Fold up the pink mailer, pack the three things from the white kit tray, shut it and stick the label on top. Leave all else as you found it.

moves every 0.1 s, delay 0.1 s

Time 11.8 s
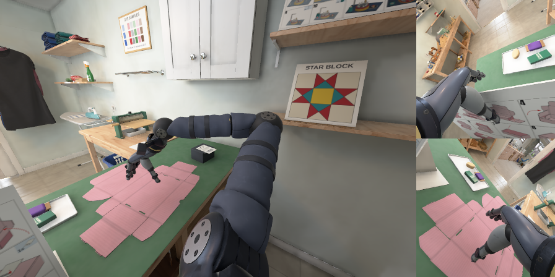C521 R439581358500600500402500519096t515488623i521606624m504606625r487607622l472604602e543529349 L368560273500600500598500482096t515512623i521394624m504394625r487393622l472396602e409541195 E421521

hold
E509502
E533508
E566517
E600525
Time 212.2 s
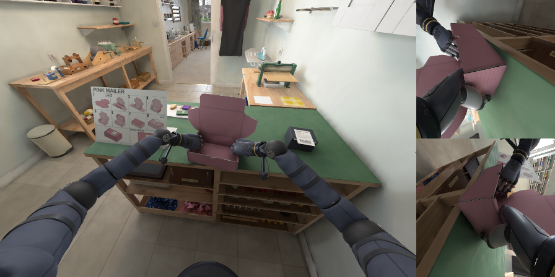C542 R539630368510581558403493525004t515539622i521558624m504559624r488559621l473560609e604608274 L484631384512567573404490525004t513463623i517445624m504444623r487446621l472443609e406597296 E502542

R495500501507503494500t501510497i500499500m500496498l501499500
R496502500509502495500t501508497i500501500l500499500
R496504500511501496500t501507498m500497499
R497506500509501497500t501507498i500502500r500499500l499500500
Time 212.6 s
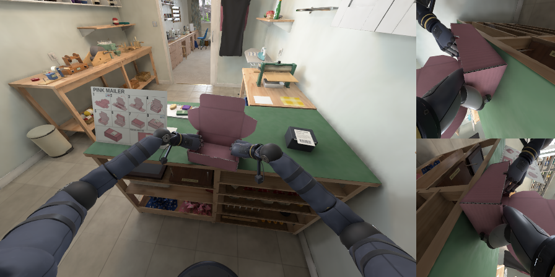C542 R539630368519574565404500529006t516538623i521559624m504558624r488559621l474559609e602610273 L484631384512567573403490524004t513463623i517445624m504444623r487446621l472443609e407597296 E502542

R497510500506500498500t500506498i500498499m500498499l499500500
R497511500t499507498i500498500m500499499
R498512500t499507498i500498500
Rl500499500
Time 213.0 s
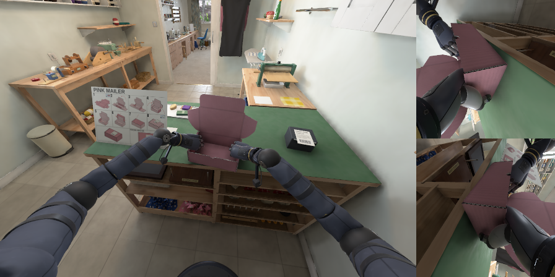C542 R539630369522568570405500530007t516536623i521558624m504558624r488558622l473559609e602612272 L484631384512567573403490524004t513463623i517445624m504444623r487446621l472443609e407597296 E502542

Rt500507498r500499500
hold
Ri500501500
hold
Rr500499499
Lt508466481r500503499
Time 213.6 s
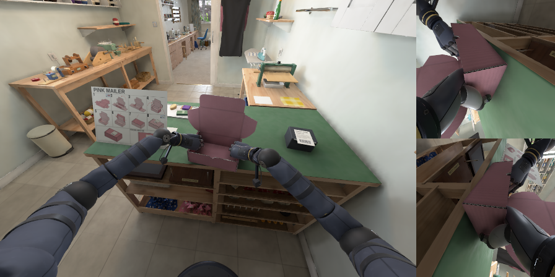C542 R539630369521569569405500530007t515536623i521559624m504558624r487558621l473558609e602612272 L484631384512567573403490524004t514463623i517445624m504444623r486446621l472443609e407597296 E502542

Rt500506498
Rt501507498i500499500 Lt507468484
R498508500503501498500t502518493i500494498m500497499r500498500 L501504501501500498500t503485494i502508497m500501499r501501500
R498504500502502496500t504530486i499487495m501493498r501497499 L501502502500499496500t500501500i500499500m500499500r501500500
R497502500502502496500t504533483i499486494m501492497r501496498 L500501502500499495500t500502500i499498500m500498500r500498500l500498500
R497501501503502497500i499486494m501491496r501494498l500498499 L500500502t500499500i499499500m500499500r500499500l500499500
Rt504532483m500490496r500495498 L500499501t500500499i499498500m500498500r500498500l500498500
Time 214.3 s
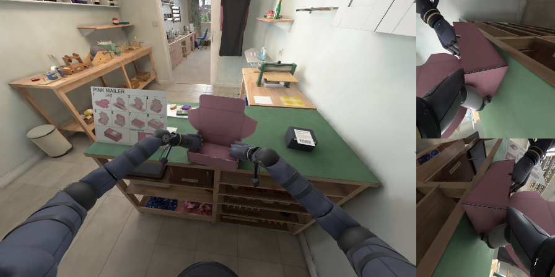C542 R539630368525569568405503532004t516538623i520557624m504557624r488558621l473558609e600612272 L484630384513567573403494523008t514466623i517444624m504443623r487445621l472443609e406598295 E502542

R498501500i500485494 L500499501501500499500t500502499i499496500m500496500r500496500l500495500
Lt501505500i501495501m500494501r500491500l500492500
Ri500486494 Lt501506501i503494501m500495502l500492500
Lt501504501m500496501
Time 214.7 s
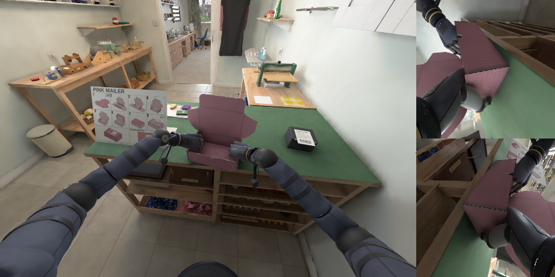C542 R539630368527568568406504533004t516538623i521556624m504557624r487557621l473557609e600613272 L484630384514567573403495523016t514470623i517439624m504438624r487438621l472436609e406598295 E502542

Li503495501m500496501r501496500l500496500
L499500500t500501501l500497500
L499498500t500502501i502497501m500497501r500497500
L499489498498500501500i501497500m500497500r500498500l500498500
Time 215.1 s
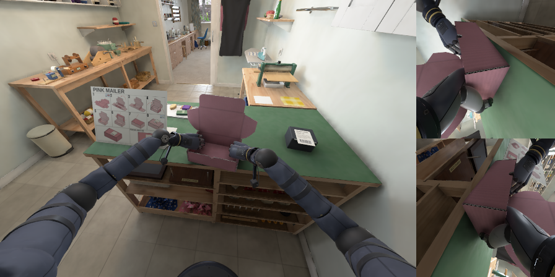C542 R539630368527568569406504533004t516538623i521556624m504557624r487557621l473557609e600613272 L484630384514567573403495523024t515473624i520434625m504434625r488433621l472431609e406598295 E502542

R499500500 L499477496496500501500i501499500m500499500
L499469494495500502500t501502500i500498500m500498500r500498500l500498500
R499499501 L498468492493500502500t501501500i500499500m500499500r500499500l500499500
R500499503 L496471490492499501500t500502500i500498500m500498500r500498500l500498500
